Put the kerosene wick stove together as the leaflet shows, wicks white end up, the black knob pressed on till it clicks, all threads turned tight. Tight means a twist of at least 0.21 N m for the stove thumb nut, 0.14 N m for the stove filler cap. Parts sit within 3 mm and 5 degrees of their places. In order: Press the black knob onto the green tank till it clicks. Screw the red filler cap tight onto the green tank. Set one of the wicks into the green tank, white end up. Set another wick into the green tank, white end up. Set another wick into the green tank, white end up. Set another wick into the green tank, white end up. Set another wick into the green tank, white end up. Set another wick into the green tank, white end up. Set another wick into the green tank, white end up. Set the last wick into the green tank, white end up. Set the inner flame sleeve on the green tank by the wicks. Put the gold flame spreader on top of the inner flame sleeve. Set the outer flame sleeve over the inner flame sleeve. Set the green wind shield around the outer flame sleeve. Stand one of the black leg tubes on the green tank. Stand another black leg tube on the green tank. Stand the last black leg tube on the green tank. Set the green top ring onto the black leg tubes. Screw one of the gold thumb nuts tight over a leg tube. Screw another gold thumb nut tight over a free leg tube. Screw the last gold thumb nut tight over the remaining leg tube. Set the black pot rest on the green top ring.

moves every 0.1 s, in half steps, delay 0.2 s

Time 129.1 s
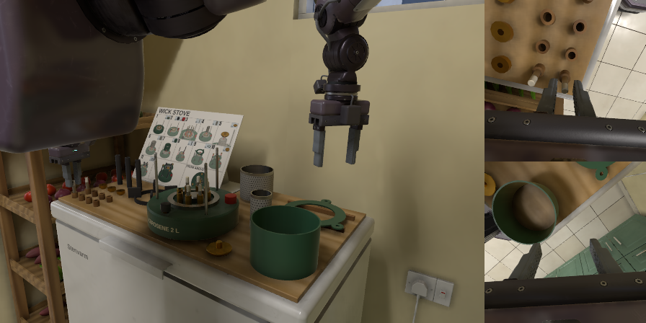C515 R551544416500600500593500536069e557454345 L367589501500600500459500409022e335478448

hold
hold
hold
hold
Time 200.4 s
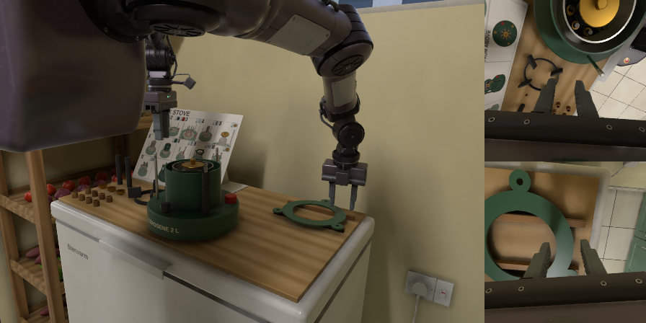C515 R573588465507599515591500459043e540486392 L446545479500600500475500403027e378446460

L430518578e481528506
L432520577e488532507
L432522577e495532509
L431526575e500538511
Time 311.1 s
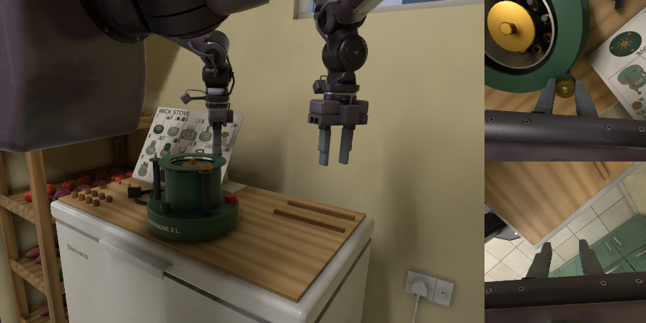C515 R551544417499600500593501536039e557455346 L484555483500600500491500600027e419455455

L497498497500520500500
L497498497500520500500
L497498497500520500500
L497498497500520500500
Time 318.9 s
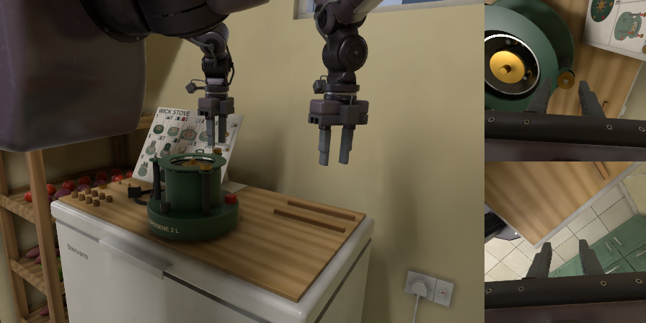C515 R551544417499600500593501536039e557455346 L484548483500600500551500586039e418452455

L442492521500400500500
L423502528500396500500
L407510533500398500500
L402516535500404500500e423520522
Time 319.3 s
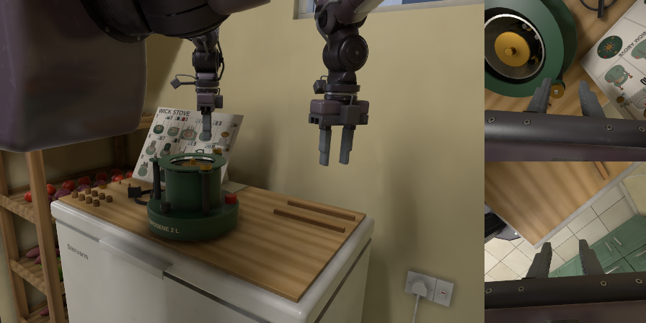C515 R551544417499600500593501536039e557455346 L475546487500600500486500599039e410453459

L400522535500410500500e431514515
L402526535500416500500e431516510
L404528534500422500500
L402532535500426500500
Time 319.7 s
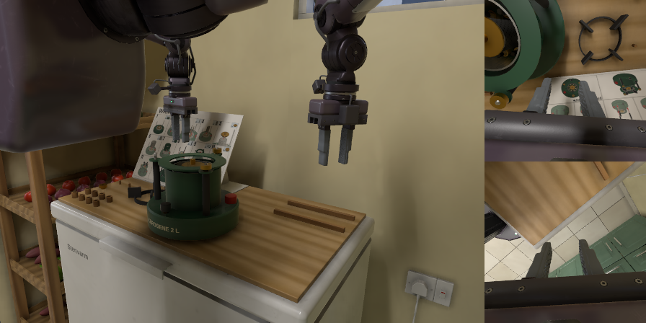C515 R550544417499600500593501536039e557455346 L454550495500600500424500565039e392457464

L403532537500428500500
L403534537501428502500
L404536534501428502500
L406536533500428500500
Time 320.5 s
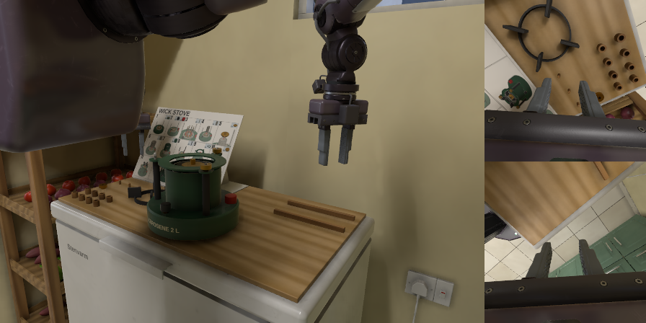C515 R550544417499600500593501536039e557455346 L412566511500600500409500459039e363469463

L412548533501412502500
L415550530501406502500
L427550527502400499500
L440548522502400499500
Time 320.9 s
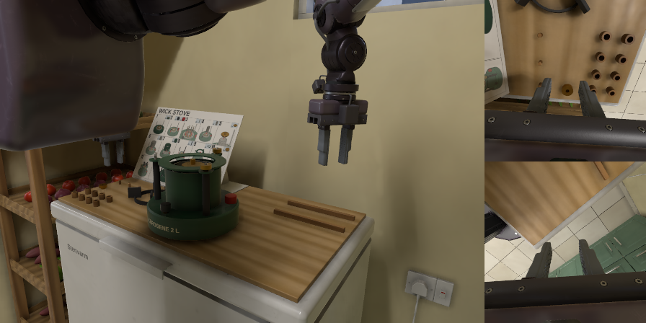C515 R550544417499600500593501536039e557455346 L392577519500600500453499412039e357476461

L459540512500410500500
L481532506500426500500
L494526500501456502500
L499520498501482502500
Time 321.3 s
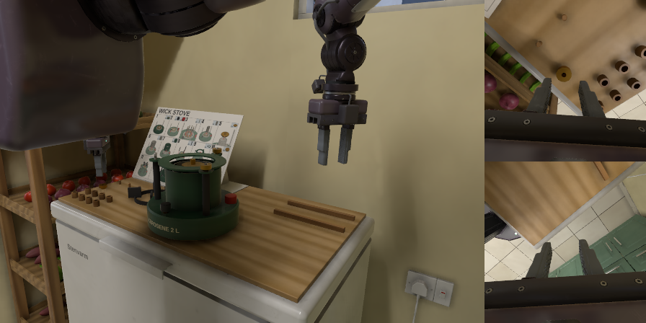C515 R550544417500600500593500536039e557455346 L380587524500600499522499403039e357485460

L501510497
hold
hold
hold
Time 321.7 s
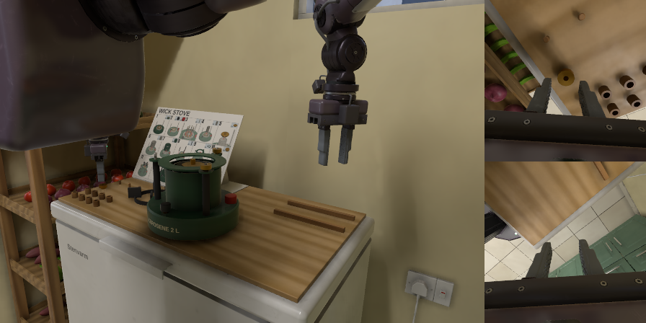C515 R550544417499600500593501536039e557455346 L380591524499600500536500407039e359488461

hold
L502498495
L504496494
hold
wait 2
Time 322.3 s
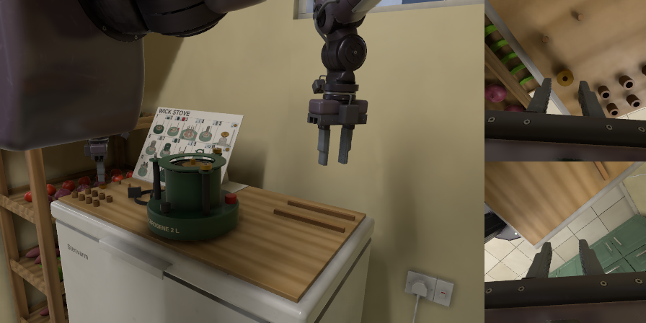C515 R550544417500600500593500536039e557455346 L380591524499600500536500407039e359488461

L501514497502500499500
L502530499
L502534499
L499530498
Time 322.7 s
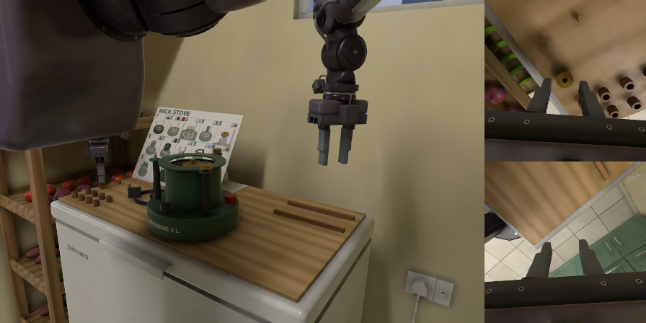C515 R550544417500600500593500536039e557455346 L381592524500600500536500407039e359489461

L501516497
hold
hold
L499496496
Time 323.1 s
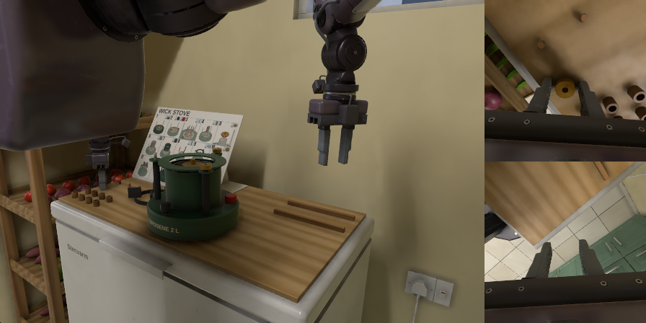C515 R550544417499600500593501536039e557455346 L381599524500600500536500407039e362492461

L499498496499500498475
hold
hold
hold
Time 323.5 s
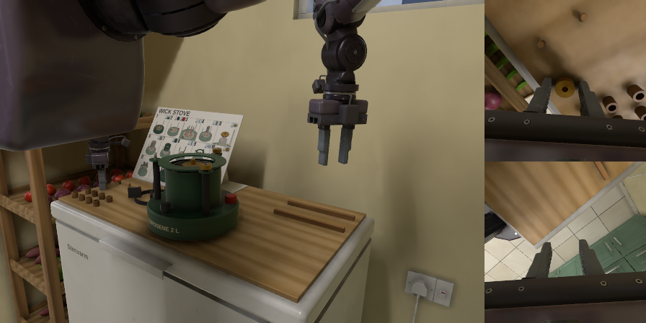C515 R550544417500600500593500536039e557455346 L381598524500600500536500407039e362492461

hold
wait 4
L499496498
L500490496e507490506
L502472495e494480500
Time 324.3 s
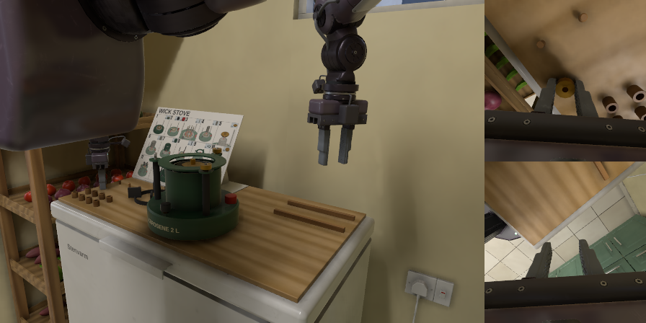C515 R550544417500600500593501536039e557455346 L381599524501600500536500407026e362492461

L506454489503498501500e481476501
L523438471500492500500
L541428456500486500500
L552428447500482500500
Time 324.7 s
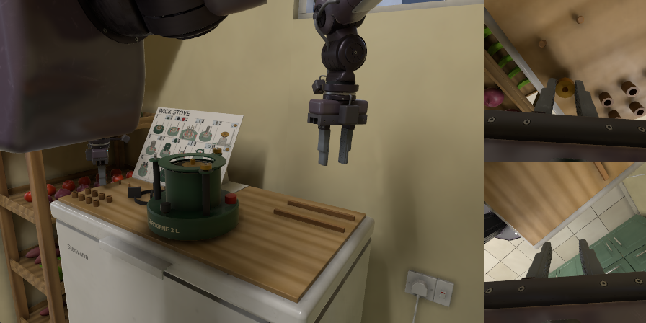C515 R550544417499600500593501536039e557455346 L382593523500600501536500407026e358488461

L561432441498482501500
L565436437498480501500
L565440435497480499500
L565442435499480498500e501476502
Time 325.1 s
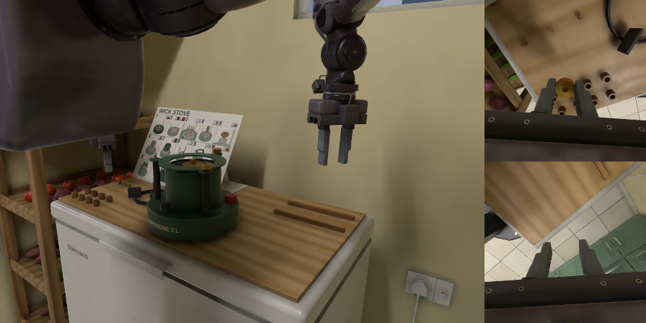C515 R550544417500600500593500536039e557455346 L393578513500600501548501412026e350482458

L567444435500478500500e513460510
L568446432498478501500e527452513
L568448432497478499500e531452513
L568450434499478498500e537450513
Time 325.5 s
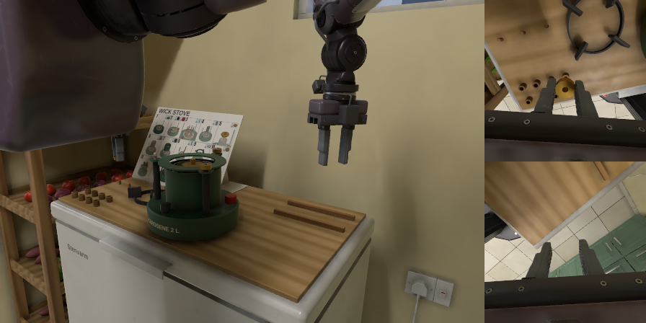C515 R550544417499600500593501536039e557455346 L405567501500600501559500419026e349476457

L568452434500478500500e548442513
L570452431498478501500e554438511
L569454430497478499500e555448508
L571460429499478498500e559454507
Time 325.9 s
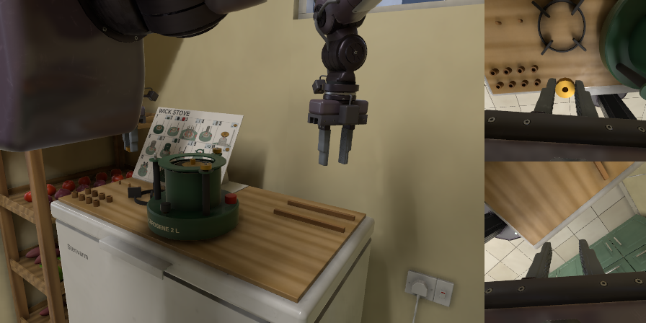C515 R550544417499600500593501536039e557455346 L423554485500600501573500432026e356464460

L568466432500478500500e565460506
L557478443500480500500e554476506
L541494458499486498500e543496506
L522512478499492498500e526508507
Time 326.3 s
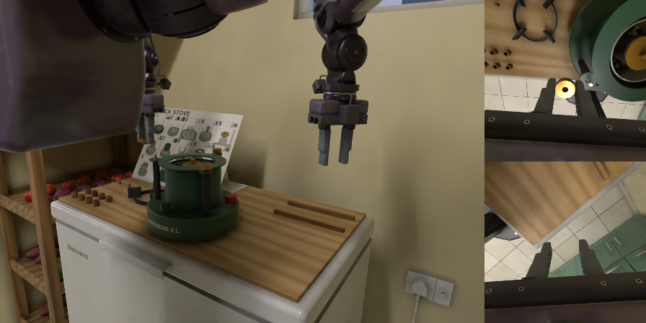C515 R551544417499600500593501536039e557455346 L437546471500600500582500443026e368453461

L506524493e514514507
L497518499e506510504
hold
hold
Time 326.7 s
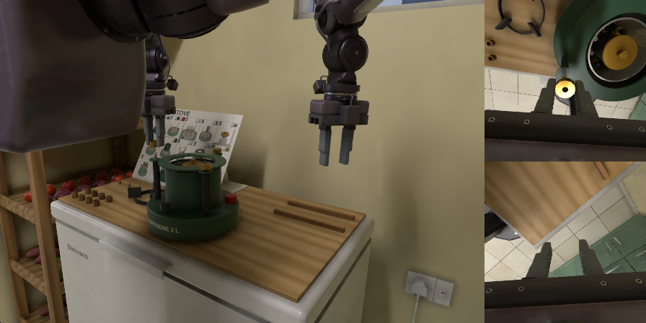C515 R551544417499600500593501536039e557455346 L445547464500600500587500451026e374454462

L497498497
hold
L497500499
L498502501
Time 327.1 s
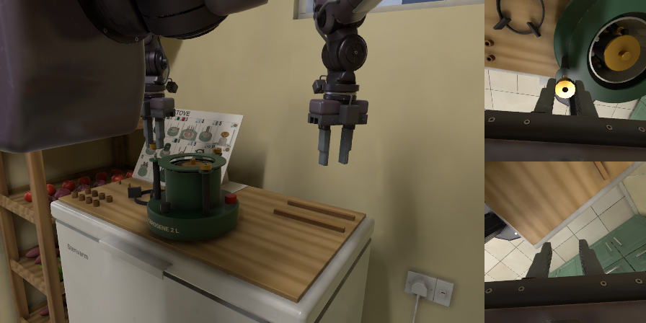C515 R551544417499600500593501536039e557455346 L445548464501600500587500451026e374454462

L497504499
L499504498
L499506498
L497508499
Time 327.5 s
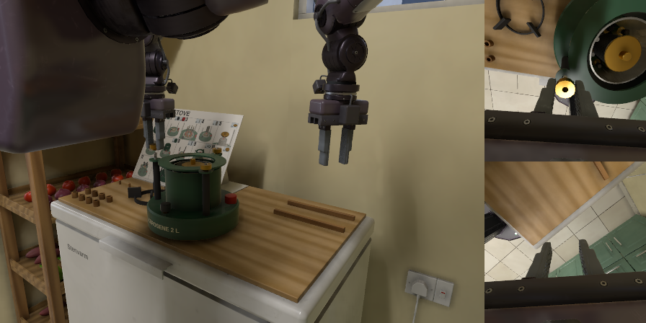C515 R551544417499600500593501536039e557455346 L445549464501600500587500451026e375454463

L497510497
L497510497
L497510499
L497510499
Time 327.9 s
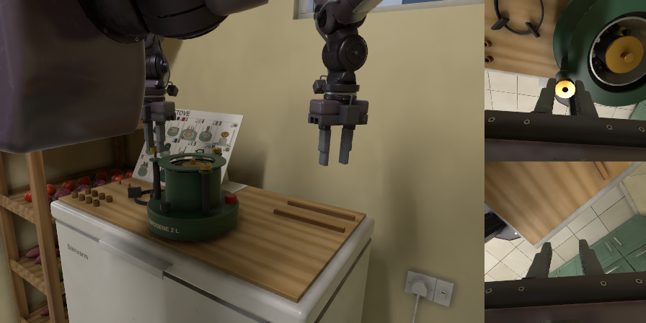C515 R551544417499600500593501536039e557455346 L445551464501600500587500451026e375455463

L497510499
L497508497
L497504497
hold
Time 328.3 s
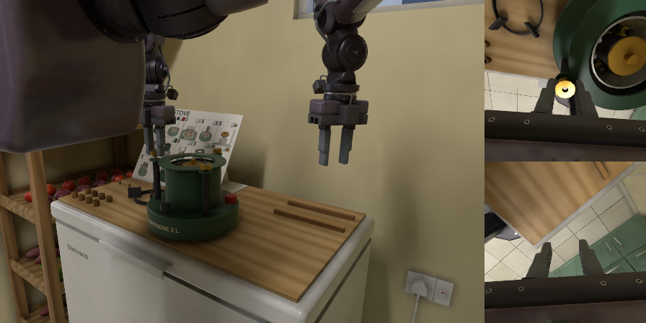C515 R551544417499600500593501536039e557455346 L445553464501600500587500451026e375457463

hold
L499500498500548500500
L499500498500596500500e514482497
L499500498500612500500
L497500499501614502500
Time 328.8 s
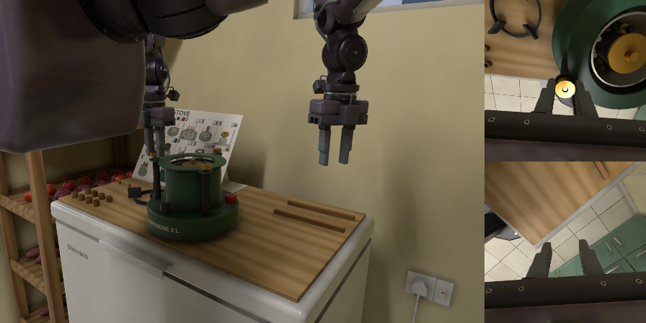C515 R551544417499600500593501536039e557455346 L445554464500600500579500439026e376456463

L497500499500614500500e515480494
L497500499500612500500
L497500499502614499500
L497500499500614500500
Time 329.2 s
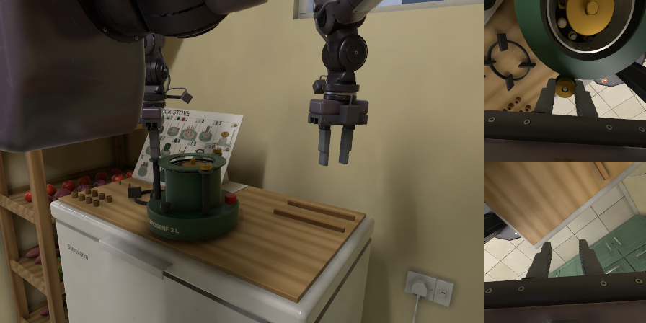C515 R551544417499600500593501536039e557455346 L445554464500600500505500400026e378452462

L497500499500614500500e508496499
L497500499502614499500
L497500499502614499500e505508502
L497500499500614500500
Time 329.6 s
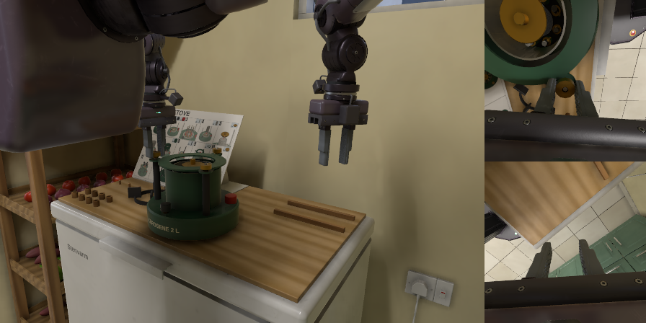C515 R551544417499600500593501536039e557455346 L445554464500600500435500424026e379449461

L497500499500612500500e503506503
L497500499500614500500
L497500499500614500500e503504501
L497500499500614500500
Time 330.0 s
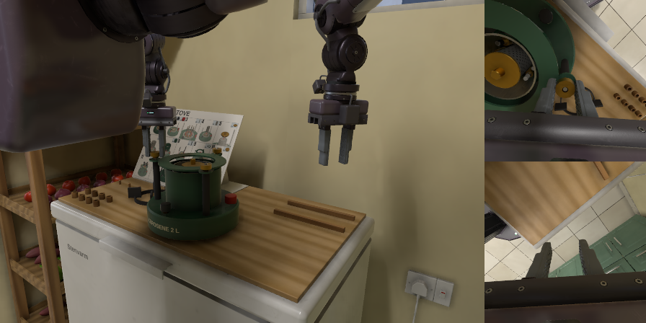C515 R551544417499600500593501536039e557455346 L445554464500600500400500501026e379449461

L499500498500614500500
L499500498500614500500e503506503
L499500498500612500500
L499500498499612498500e501506502
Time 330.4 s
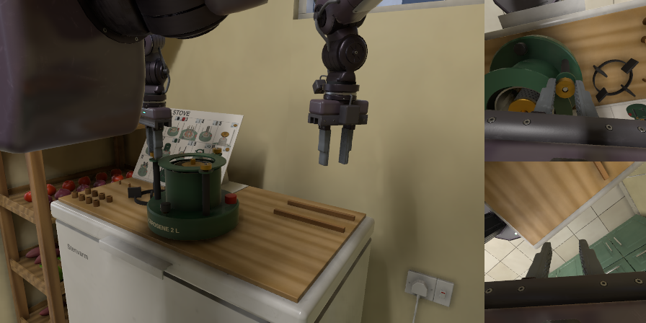C515 R551544417499600500593501536039e557455346 L445554464500600500445500583026e380448461

L499500498500614500500
L499500498500614500500e503506503
L499500498500614500500
L499500498499614498500
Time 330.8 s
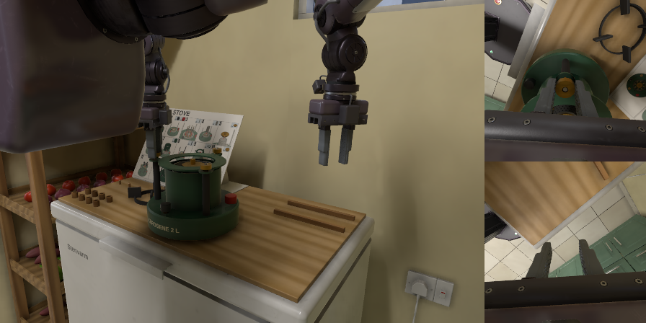C515 R551544417499600500593501536039e557455346 L445554464500600500516500599026e379448461

L499500498500614500500
L499500498500606500500
L499498498500566500500
hold
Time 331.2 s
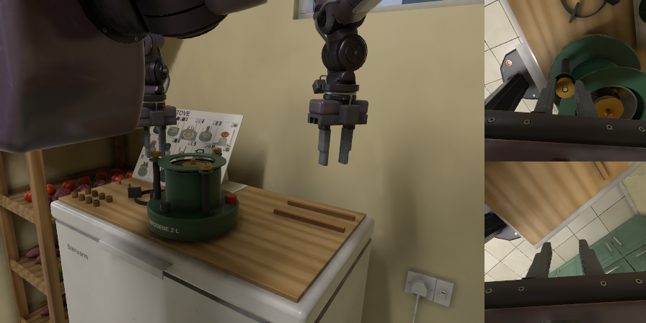C515 R550544417499600500593501536039e557455346 L445554464500600500586500551026e380446460

hold
L499498498500500500500
hold
L499500498500500500511
hold
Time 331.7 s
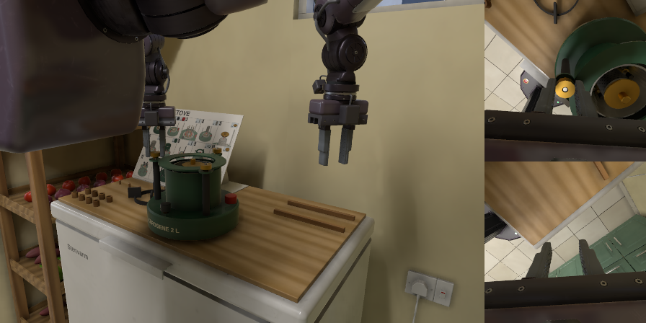C515 R551544417499600500593501536039e557455346 L445554464500600500599500513026e381445460

L499500498500498500500
L499500498500496500500
L497498497500488500500
L495498498500448500500
L496500500500406500500
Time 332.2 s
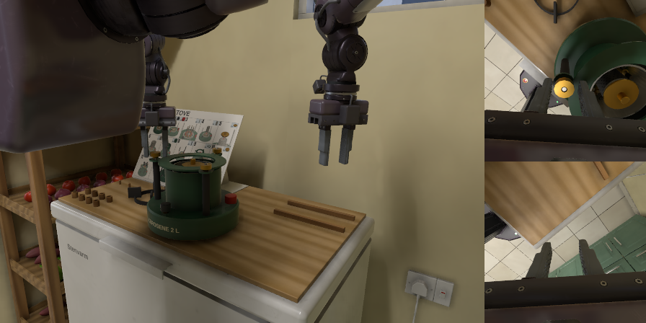C515 R551544417499600500593501536039e557455346 L445554464500600500599500515037e381445460

L496500500500386500500
L497498499500382500500
L497498499500382500500
L497500499502384499500e494520507
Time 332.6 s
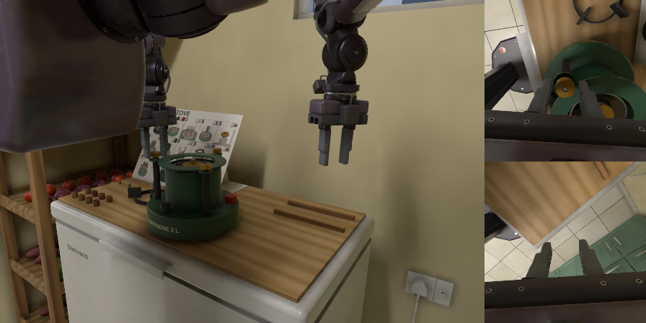C515 R551544417499600500593501536039e557455346 L445554464500600500573500568037e379449461

L497500499502384499500
L499498496499384498500
L497498499499382498500e498522505
L497500499500382500500
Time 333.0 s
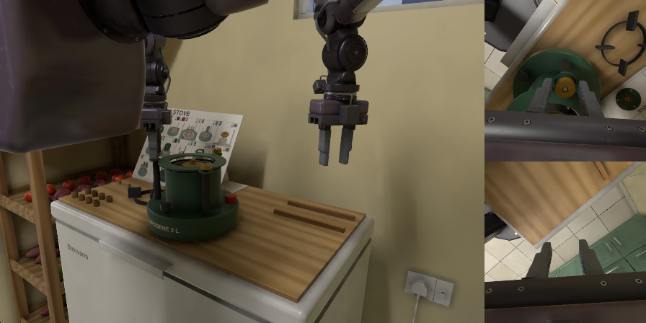C515 R551544417499600500593501536039e557455346 L445554464500600500482500598037e377454463

L497500499500382500500
L497500499500382500500e503512503
L497498499500384500500e506494500
L499498498500384500500
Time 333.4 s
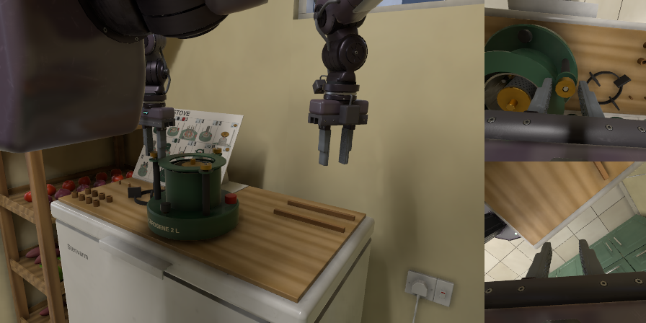C515 R551544417499600500593501536039e557455346 L445554464500600500412500547037e375459464

L497498497500382500500e504502500
L497500499500382500500e508494499
L497498499500384500500
L497500497500382500500e504502500
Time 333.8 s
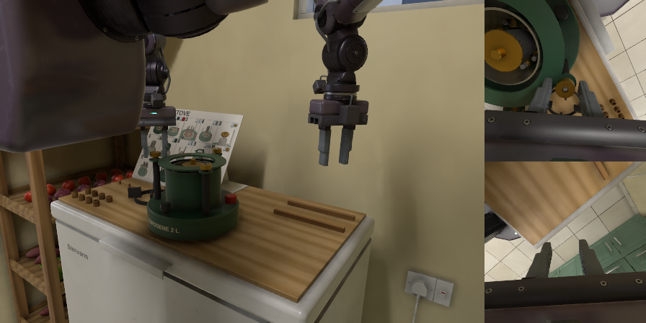C515 R551544417499600500593501536039e557455346 L445554464500600500408500460037e375459464

L497500499500382500500e506494500
L497498499500384500500
L497498499500384500500e504498500
L497500499500382500500e506496500
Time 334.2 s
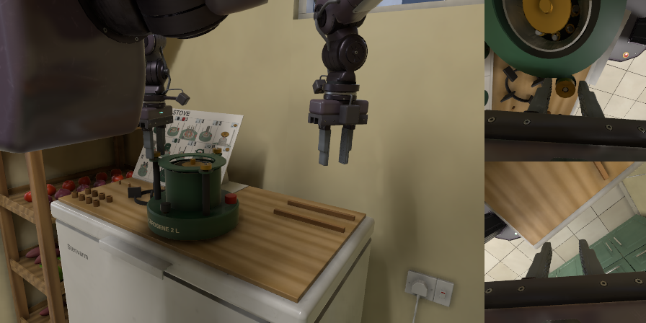C515 R551544417499600500593501536039e557455346 L445554464500600500474500404037e376458464

L499498498500382500500
L497500497500390500500
L497498499500432500500e501508502
hold
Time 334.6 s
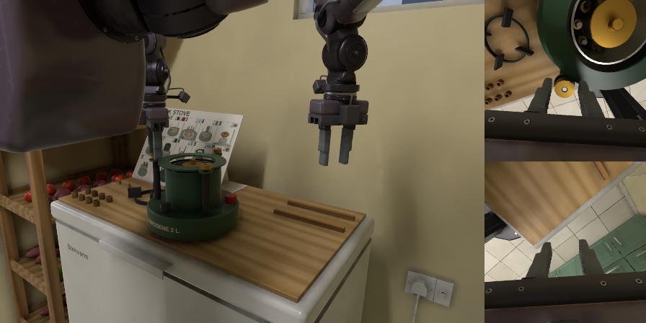C515 R551544417499600500593501536039e557455346 L445554464500600500558500419037e375459464

hold
L497500499500500500500
L497500499
L497500499500500500477
hold
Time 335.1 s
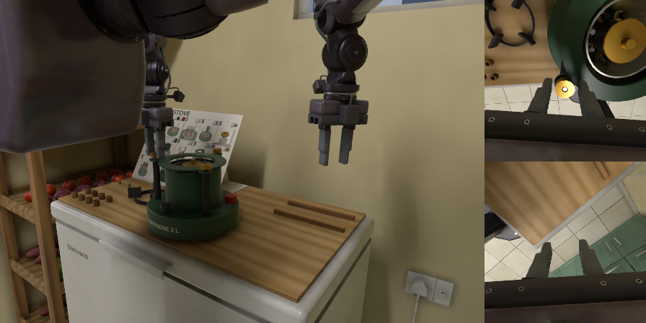C515 R551544417499600500593501536039e557455346 L445554464500600500573500432037e375460464

L497498499502510499500
L497498497502552499500
L497500497500594500500
L497500499498614501500e507478497
L497500499500618500500
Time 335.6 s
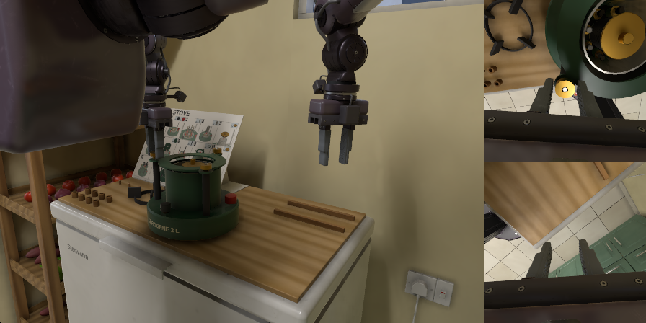C515 R551544417499600500593501536039e557455346 L445554464500600501560501420028e375460464

L497500499500618500500
L497500499500616500500e511480496
L497500499500616500500
L497500499500618500500
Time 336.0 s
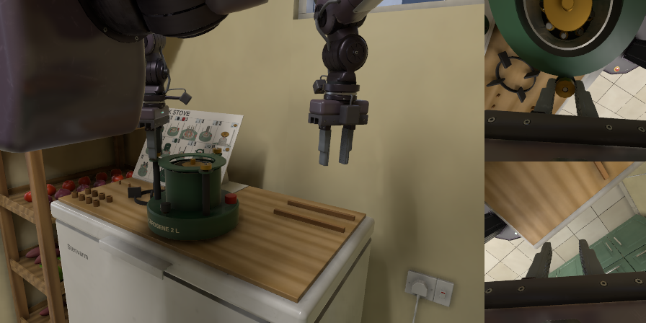C515 R551544417499600500593501536039e557455346 L445554464500600500477500403027e376456463

L497500499500618500500e512478493
L497500499500618500500
L497500499500618500500
L497500499500616500500e509500501
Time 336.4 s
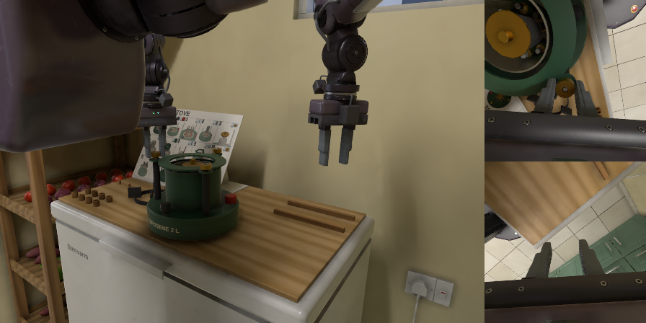C515 R551544417499600500593501536039e557455346 L445554464500600500415500447027e378451462

L497500499500616500500
L497500499500618500500e505504502
L499500498502618499500
L499500498500616500500e503506503
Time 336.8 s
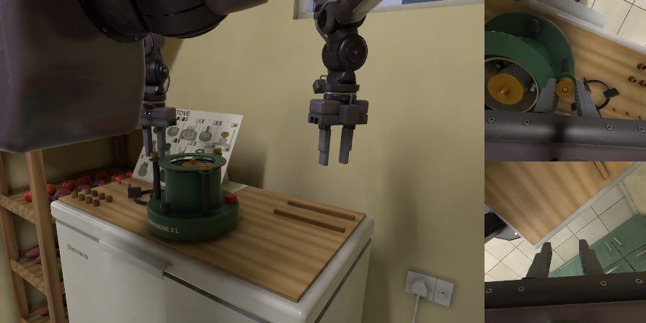C515 R551544417499600500593501536039e557455346 L445554464500600500410500543027e379449461

L499500498500618500500
L499500498500618500500e505506502
L499500498500618500500
L499500498500616500500e504500500
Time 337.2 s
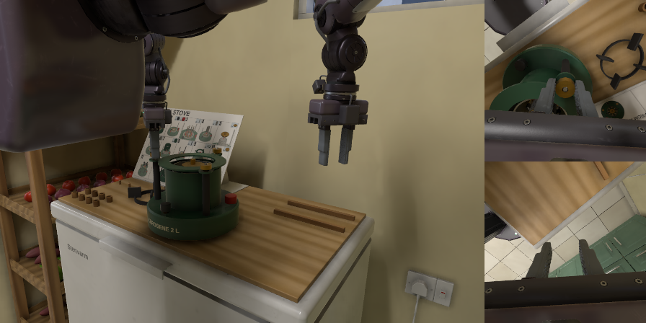C515 R550544417499600500593501536039e557455346 L445554464500600500478500597027e379449461

L499500498500618500500e499504503
L499500498500618500500
L499500498500616500500
L499500498500608500500
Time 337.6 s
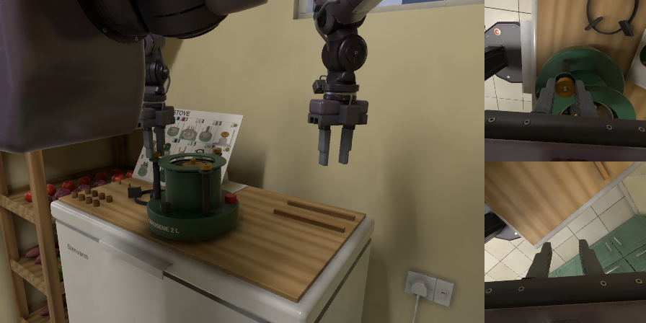C515 R551544417499600500593501536039e557455346 L445554464500600500562500578027e379449461

L499500498500568500500
L499500498500524500500
hold
hold
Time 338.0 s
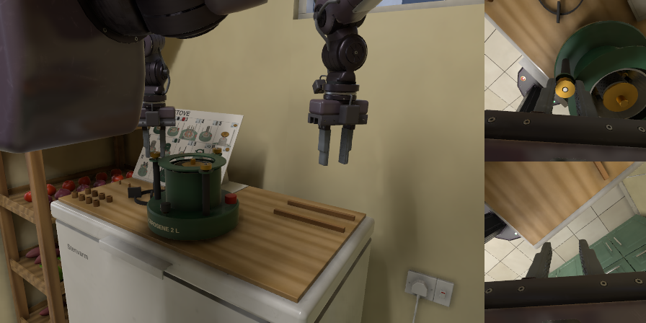C515 R551544417499600500593501536039e557455346 L445554464500600500598500520027e381446460

L499500498500498500510
hold
L499500498500496500500
L499500498500488500500
L497500499500448500500
L497498499500404500500
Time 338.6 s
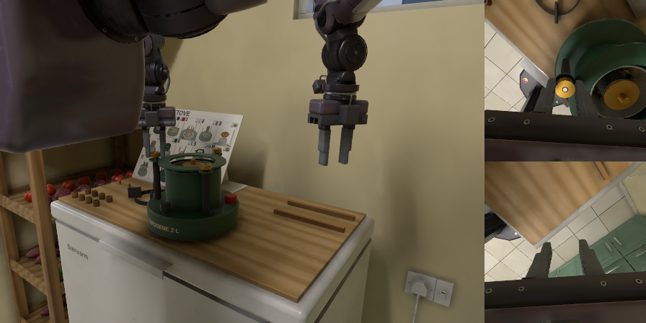C515 R551544417499600500593501536039e557455346 L445554464500600500599500515027e381446460

L495498498499386498500e492522507
L496500500501382497500
L497500499500382500500
L497498499500382500500
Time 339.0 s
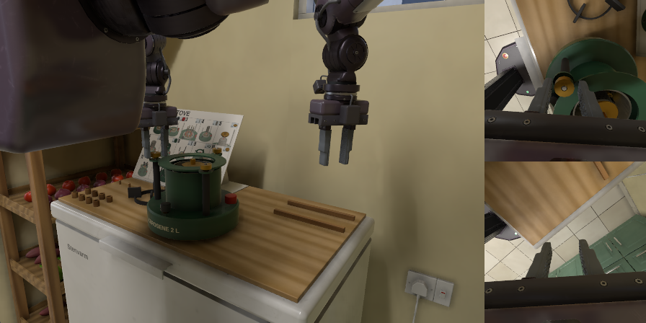C515 R551544417499600500593501536039e557455346 L445554464500600500580500561037e379449461

L497498499500382500500e496520506
L499500496500384500500
L497500499500384500500
L497498499500382500500
